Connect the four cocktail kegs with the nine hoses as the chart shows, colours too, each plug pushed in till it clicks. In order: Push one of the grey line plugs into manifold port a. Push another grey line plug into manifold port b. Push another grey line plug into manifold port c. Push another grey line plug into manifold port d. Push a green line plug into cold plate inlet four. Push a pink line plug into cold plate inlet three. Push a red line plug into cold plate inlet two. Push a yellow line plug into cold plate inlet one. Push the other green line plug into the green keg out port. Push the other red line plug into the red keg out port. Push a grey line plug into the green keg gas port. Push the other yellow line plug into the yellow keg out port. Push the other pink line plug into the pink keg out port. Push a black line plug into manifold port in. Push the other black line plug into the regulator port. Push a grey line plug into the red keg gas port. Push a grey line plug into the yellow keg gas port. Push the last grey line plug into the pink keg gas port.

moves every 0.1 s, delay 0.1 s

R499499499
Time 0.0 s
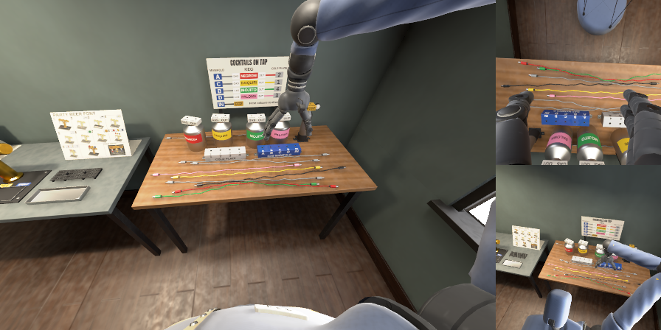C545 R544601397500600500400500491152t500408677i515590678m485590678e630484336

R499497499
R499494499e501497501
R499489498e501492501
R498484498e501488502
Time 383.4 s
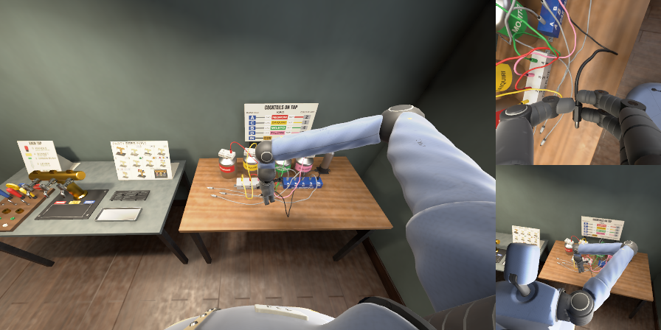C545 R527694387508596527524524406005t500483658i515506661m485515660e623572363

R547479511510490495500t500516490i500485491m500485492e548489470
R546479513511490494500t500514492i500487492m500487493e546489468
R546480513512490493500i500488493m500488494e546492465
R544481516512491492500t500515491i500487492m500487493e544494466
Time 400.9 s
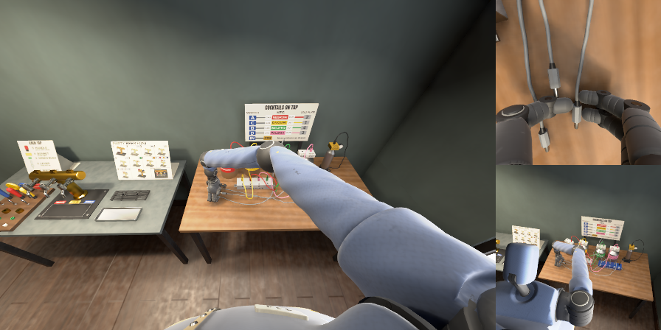C545 R447747418500600500473500404011t500479658i515509660m485516659e526606365

Ri500495501
Rt500501500i500499500
Rt500508498i500496498m500496499
Rt500514494i500492495m500490496
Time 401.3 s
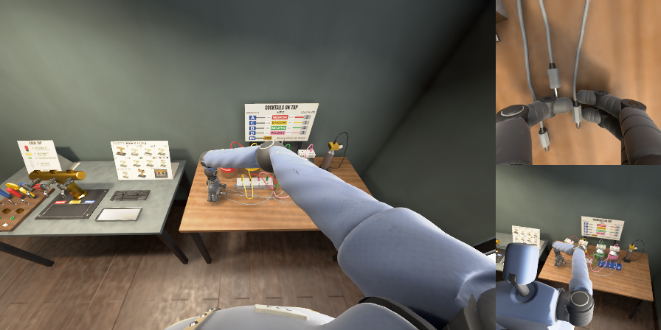C545 R447747418500600500473500404010t500479658i515506660m485517660e526606366

Rt500518491i500488493m500487494
Rm500486494
R500498499t500515491i500488493
R500492499i500488493m500486494
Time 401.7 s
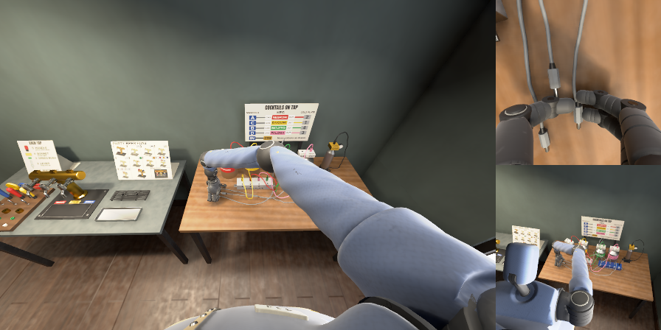C545 R447747418500600500473500404005t500484657i515505659m485516659e526606365

R500484499t500514492i500489494m500487494
R500478499t500511495i500491496m500489496e502485506
R500481499
R499489499t500512494i500490495m500488495
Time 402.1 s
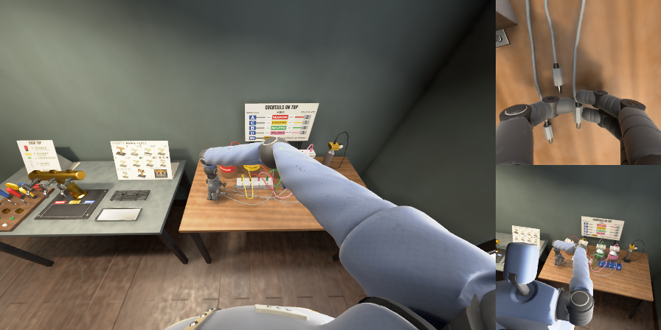C545 R448742418500600500473500404005t500484658i515505660m485516660e529602367

Rt500514492i500488493m500486493
Rt500516490i500487491m500485492
Rt500517490i500486491m500484492
hold
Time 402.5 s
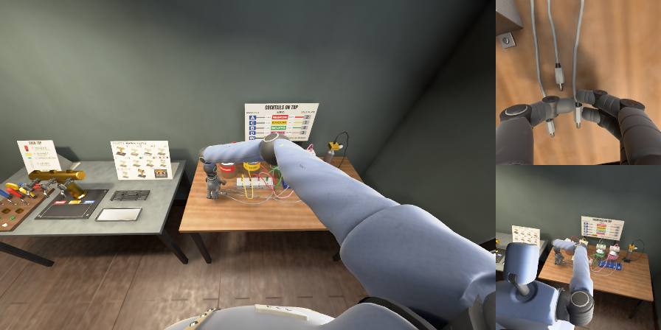C545 R447739418500600500473500404004t500484658i515505660m485516661e529600368

hold
hold
R501498498 B500501500
R503499498 B501503500
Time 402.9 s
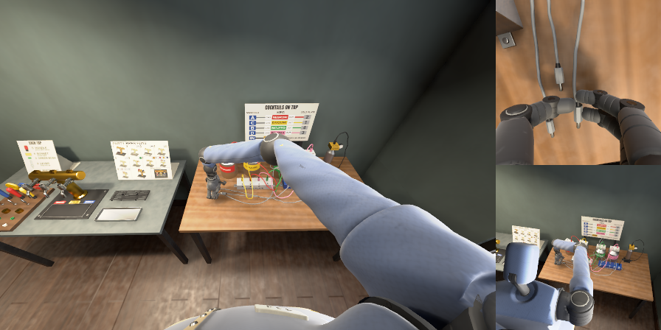C545 R447739418500600500473500404004t500484658i515505660m485516661e529600368

R505499498 B502505500
R506499498 B502507500
R507499497 B502508500
R509499497 B502509500
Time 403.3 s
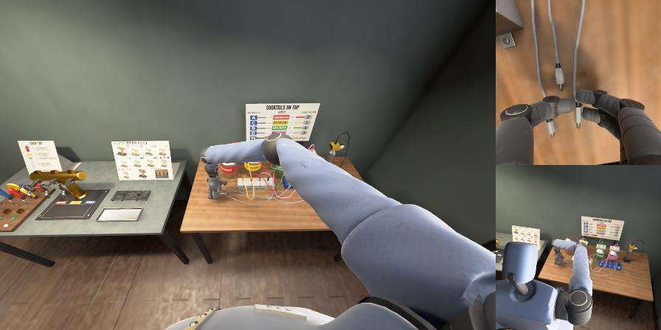C545 R450739418500600500473500404004t500484658i515504660m485516661e532599369

R511498497 B503511500
R512498496 B504512500
R512499496 B504513500
R512500496 B504513500
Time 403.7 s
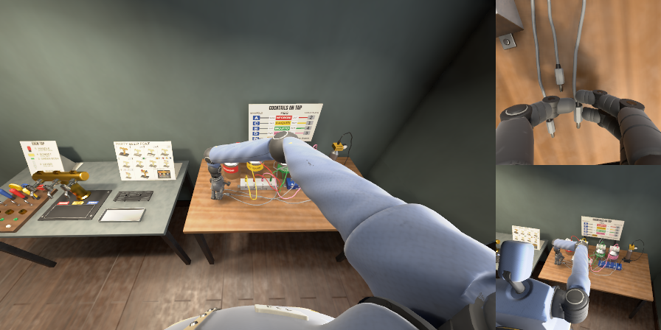C545 R454739417500600500473500404004t500484658i515504660m485516661e538599370

R514499496 B504514500
R516498496 B504515500
R515498496 B504516500
R515499496 B504516500
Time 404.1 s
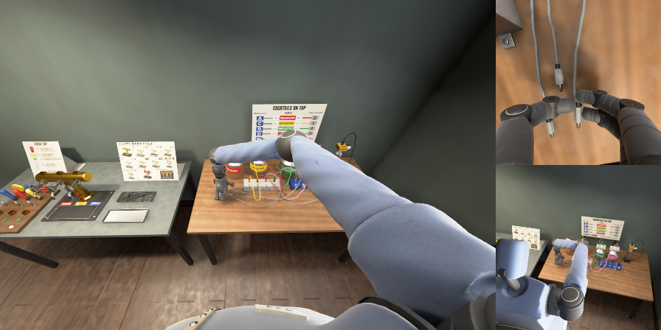C545 R460739415500600500474500404004t500484658i515504660m485516661e545598371

R514499495 B505516500
R516499496 B505516500
R515499496 B504515500
R514499496 B504514500
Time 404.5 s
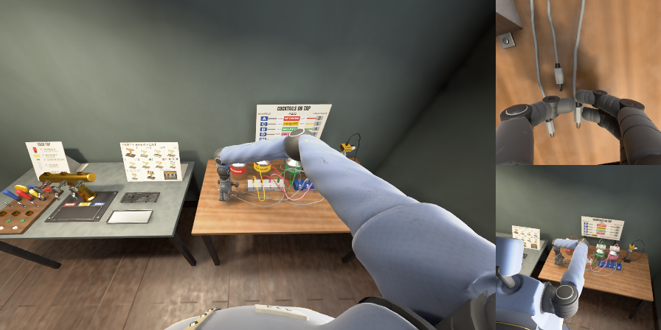C545 R468740414500600500473500404004t500484658i515504660m485516661e553598372

R513498496 B504514500
R513498496 B504514500
R512499496 B504513500
R510499497 B503511500
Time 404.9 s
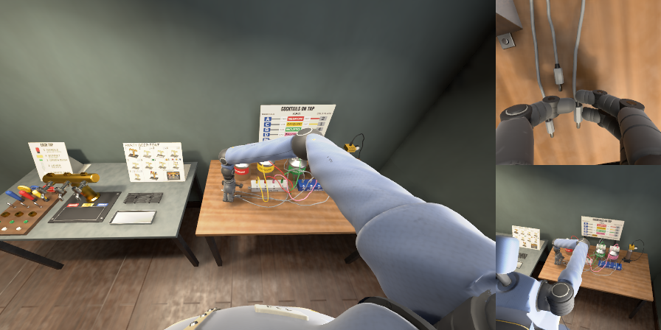C545 R473739413500600500473500404004t500484658i515504660m485516661e559597373

R509499497 B502510500
R509498497 B502509500
R507498497 B502507500
R504499497 B502505500
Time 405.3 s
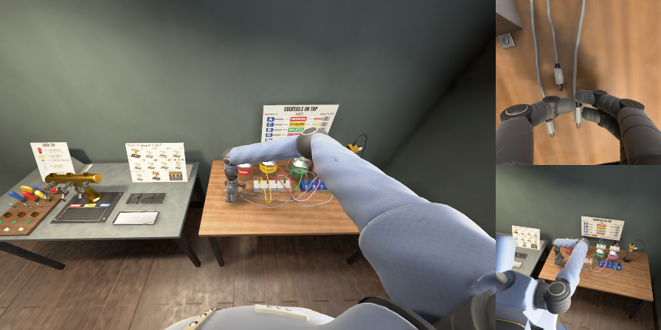C545 R478739412500600500473500404004t500484658i515504660m485516661e564597373

R503499498 B501504500
hold
hold
hold
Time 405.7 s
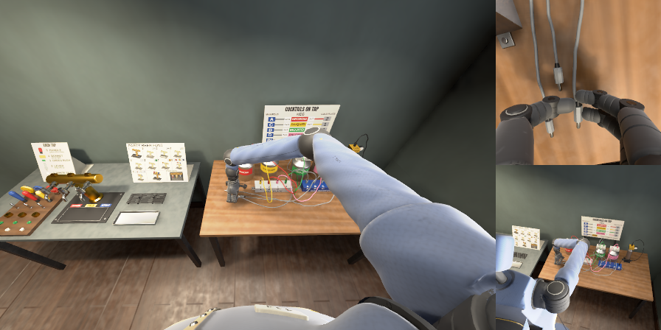C545 R480739411500600500473500404004t500484658i515504660m485516661e566597373

R500499499
hold
hold
hold
hold
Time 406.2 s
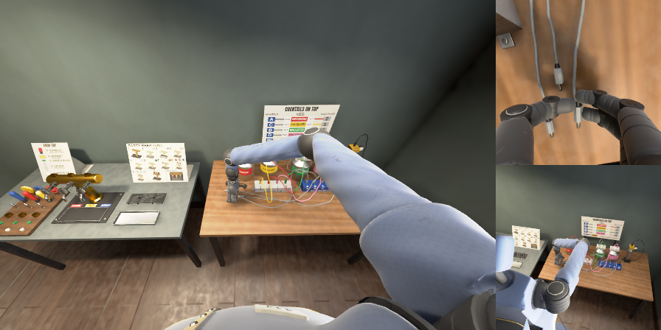C545 R480739412500600500473500404004t500484658i515504660m485516661e565597373

hold
hold
hold
hold
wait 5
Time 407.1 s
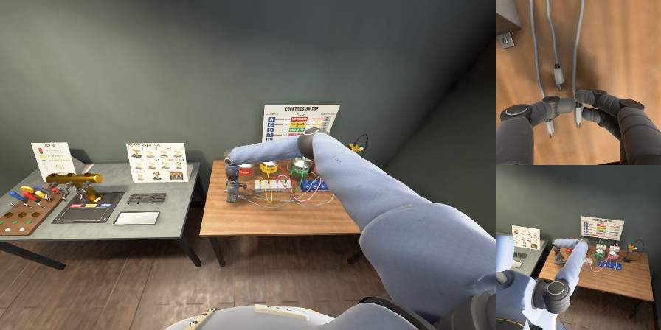C545 R480739412500600500473500404004t500484658i515504660m485516661e565597373

hold
hold
hold
hold
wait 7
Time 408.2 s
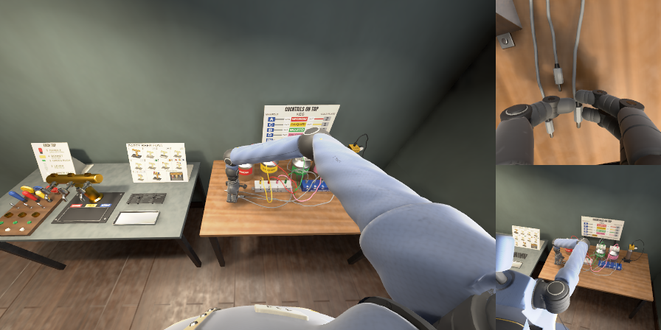C545 R480739412500600500473500404003t500484658i515504660m485516661e565597373

hold
hold
hold
hold
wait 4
